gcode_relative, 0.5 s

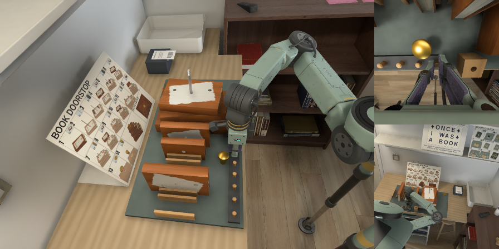R 546 91 905, 1 0 -100, 33 -94 0, 9. Base. Camera 424 522 1570, 37 -53 -76, -88 -47 -10

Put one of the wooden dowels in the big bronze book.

G91 G1 X15.5 Y-37.1 Z65.4 A0.1 B0.3 C-9.4 S0.0
